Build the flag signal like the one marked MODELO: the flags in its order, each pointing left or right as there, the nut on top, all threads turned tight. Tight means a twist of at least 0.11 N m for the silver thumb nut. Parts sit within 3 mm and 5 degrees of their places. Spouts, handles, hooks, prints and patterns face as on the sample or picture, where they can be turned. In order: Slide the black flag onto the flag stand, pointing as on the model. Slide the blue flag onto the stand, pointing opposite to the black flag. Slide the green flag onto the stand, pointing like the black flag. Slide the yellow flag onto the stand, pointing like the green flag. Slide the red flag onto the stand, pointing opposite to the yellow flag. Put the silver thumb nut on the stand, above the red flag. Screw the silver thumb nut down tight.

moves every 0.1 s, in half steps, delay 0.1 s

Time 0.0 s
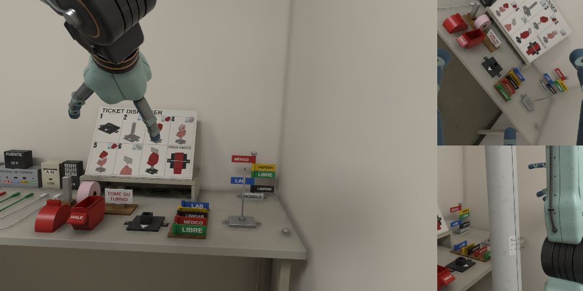C509 R453502378477545586592480535142t500418647i571541647m429541647e390442347

hold
B502498500
B507494500
B514488500
B521481500
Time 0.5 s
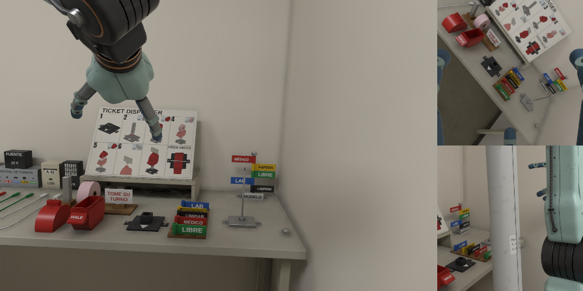C509 R455502378477545586591480535142t500418647i571541647m429541647e392442347

B527476500
B532472500
B535469500
B537466500
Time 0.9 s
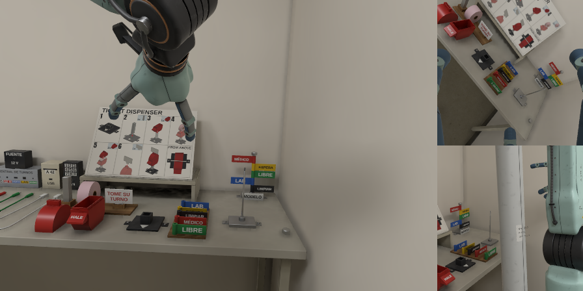C509 R471502383477545586592480535142t500418647i571541647m429541647e406442351

B539465500
B540464500
B538466500
B535469500
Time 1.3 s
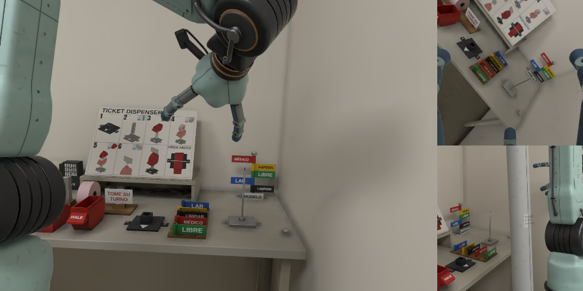C509 R494502388477545586592480535142t500418647i571541647m429541647e428442356

B532472500
B527476500
B522481500
B515486500
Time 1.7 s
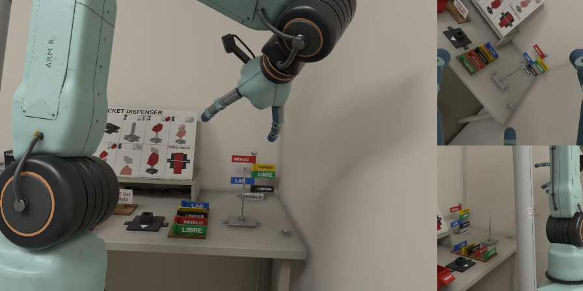C509 R512503392477545586592480535142t500418647i571541647m429541647e446442360

B508492500
hold
hold
hold
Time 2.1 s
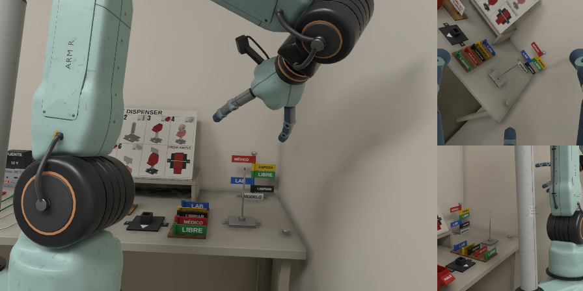C509 R515502393477545586592480535142t500418647i571541647m429541647e452442362

hold
hold
hold
hold
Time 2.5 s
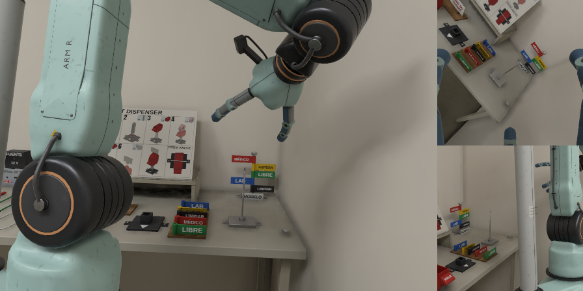C509 R515502393477545586592480535142t500418647i571541647m429541647e452442362

R496506506494500500500t500511500i491495500m509495500
R493514516488498501500t500512500i490494500m510494500
R482530533482496499500t500511500i491495500m509495500
R472546551478496499500t500507499i491495499m509495499
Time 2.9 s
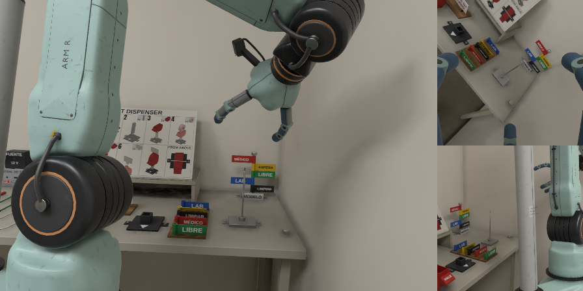C509 R514505395476550583591482537127t500429647i562536647m438536647e451442362

R465558566474496499500t500506500i491495500m509495500
R465558564474496499500t500505500i491495500m509495500
R480534539484498499500t500506500i490494500m510494500
Rt500507500i490494500m510494500
